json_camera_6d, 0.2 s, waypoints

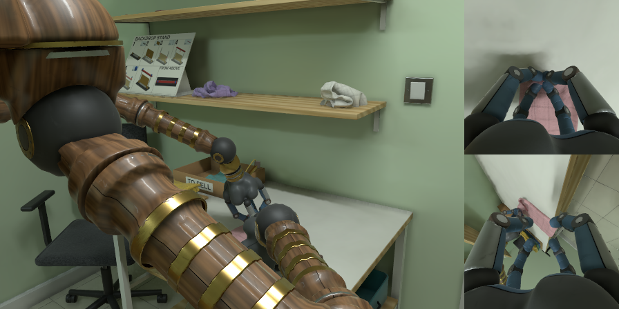R 81 237 995, -1 37 93, -93 33 -14, 54, tips 0 -37 179, 36 0 179, 0 37 179, -37 0 179. L 81 213 1335, 39 80 46, 91 -41 -6, 4, tips 0 12 175, 11 3 173, -2 -12 174, -12 0 175. Base. Camera 617, -4 -96 -28
{"right": {"position": [0.081, 0.237, 0.995], "rotation": [0.359, 0.868, -0.344, -0.933, 0.329, -0.142], "gripper": 0.054, "thumb": [0.000, -0.037, 0.179], "index": [0.036, 0.000, 0.179], "middle": [0.000, 0.037, 0.179], "ring": [-0.037, 0.000, 0.179]}, "left": {"position": [0.081, 0.213, 1.335], "rotation": [-0.140, -0.443, 0.886, 0.912, -0.407, -0.060], "gripper": 0.004, "thumb": [0.000, 0.012, 0.175], "index": [0.011, 0.003, 0.173], "middle": [-0.002, -0.012, 0.174], "ring": [-0.012, 0.000, 0.175]}, "base": [0.000, 0.000, 0.000]}

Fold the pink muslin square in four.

{"right": {"position": [0.080, 0.238, 0.995], "rotation": [0.358, 0.868, -0.344, -0.934, 0.329, -0.141], "gripper": 0.054, "thumb": [0.000, -0.037, 0.179], "index": [0.036, 0.000, 0.179], "middle": [0.000, 0.036, 0.179], "ring": [-0.036, 0.000, 0.179]}, "left": {"position": [0.081, 0.214, 1.335], "rotation": [-0.139, -0.443, 0.886, 0.912, -0.405, -0.060], "gripper": 0.000, "thumb": [0.000, -0.002, 0.165], "index": [-0.011, 0.000, 0.158], "middle": [0.000, 0.012, 0.157], "ring": [0.012, 0.000, 0.157]}, "base": [0.000, 0.000, 0.000]}
